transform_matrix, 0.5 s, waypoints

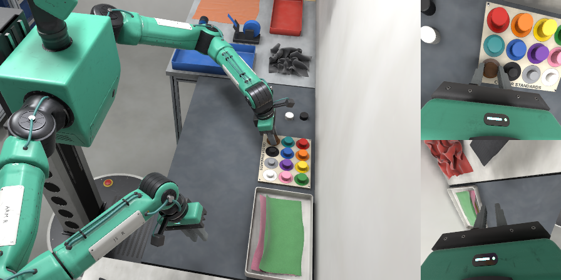R 512 -339 151, 42 1 -91, -91 -1 -42, 20. L 681 159 26, 34 0 -94, 0 -100 0, 31. Base. Camera 637 -817 1092, -13 65 -75, 98 19 0
right matrix: 0.012 -0.906 0.424 0.512 -1.000 -0.011 0.005 -0.339 0.000 -0.424 -0.906 0.151; gripper: 0.020
left matrix: 0.939 0.000 0.344 0.681 0.000 -1.000 -0.001 0.159 0.344 0.001 -0.939 0.026; gripper: 0.031
base: 0.000 0.000 0.000

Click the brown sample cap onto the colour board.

right matrix: 0.012 -0.905 0.424 0.512 -1.000 -0.011 0.005 -0.339 0.000 -0.425 -0.905 0.151
left matrix: 0.940 -0.001 0.340 0.682 0.000 -1.000 -0.005 0.159 0.340 0.005 -0.940 0.029; gripper: 0.041
